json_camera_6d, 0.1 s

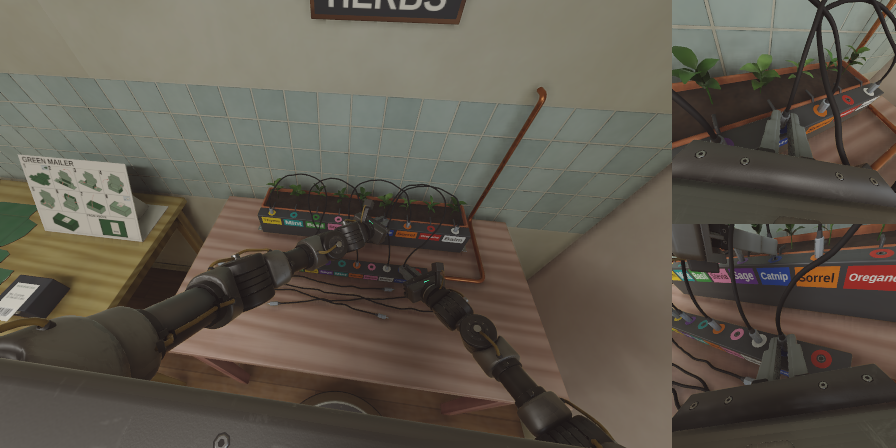R 222 147 841, -35 -35 87, 92 -30 25, 11. L 161 -10 884, 59 -22 77, 74 52 -42, 11. Base. Camera 804, 0 -63 -78
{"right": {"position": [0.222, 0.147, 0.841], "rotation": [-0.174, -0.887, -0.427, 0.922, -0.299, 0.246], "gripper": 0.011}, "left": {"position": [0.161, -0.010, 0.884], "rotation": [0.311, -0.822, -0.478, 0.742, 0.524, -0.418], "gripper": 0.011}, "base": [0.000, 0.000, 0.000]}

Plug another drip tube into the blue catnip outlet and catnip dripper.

{"right": {"position": [0.225, 0.161, 0.858], "rotation": [-0.191, -0.908, -0.373, 0.922, -0.296, 0.248], "gripper": 0.000}, "left": {"position": [0.158, 0.003, 0.903], "rotation": [0.342, -0.834, -0.433, 0.742, 0.522, -0.421], "gripper": 0.000}, "base": [0.000, 0.000, 0.000]}
